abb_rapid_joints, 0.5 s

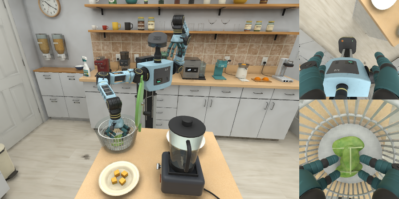R joints 61 101 -71 90 -84 75 -57, 369 -596 30, 10 -1 -99, -69 -72 -7, 39, tips 19 -28 112, 19 28 112, -19 26 111, -19 -27 111. L joints 164 -1 -110 63 -15 111 -26, 283 -40 451, 0 0 -100, 0 -100 0, 112, tips 19 66 131, 19 -66 131, -19 -66 131, -19 66 131. Torso joints 704. Camera 1055 -938 628, -69 59 -42, 64 77 1
T_ROB_R: MoveAbsJ [60.7,100.6,-70.6,89.9,-84.3,74.5,-56.7], vmax, fine, tool0;
T_ROB_R: g_MoveTo 39.1;
T_ROB_R: Set_thumb [18.6,-27.7,112.0];
T_ROB_R: Set_index [18.6,27.6,111.8];
T_ROB_R: Set_middle [-18.6,26.4,110.6];
T_ROB_R: Set_ring [-18.6,-26.7,111.0];
T_ROB_L: MoveAbsJ [164.5,-0.6,-110.1,62.7,-15.3,110.6,-26.2], vmax, fine, tool0;
T_ROB_L: g_MoveTo 111.7;
T_ROB_L: Set_thumb [18.6,66.1,131.0];
T_ROB_L: Set_index [18.6,-66.1,131.0];
T_ROB_L: Set_middle [-18.6,-66.1,131.0];
T_ROB_L: Set_ring [-18.6,66.1,131.0];
Set_torso [703.9];

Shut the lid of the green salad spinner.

T_ROB_R: MoveAbsJ [66.8,102.1,-69.9,91.3,-84.9,81.2,-56.2], vmax, fine, tool0;
T_ROB_R: g_MoveTo 38.7;
T_ROB_R: Set_thumb [18.6,-27.3,111.9];
T_ROB_R: Set_index [18.6,28.2,111.9];
T_ROB_R: Set_middle [-18.6,27.7,111.0];
T_ROB_R: Set_ring [-18.6,-27.8,111.4];
T_ROB_L: MoveAbsJ [164.5,-0.5,-110.1,62.9,-15.3,110.4,-26.1], vmax, fine, tool0;
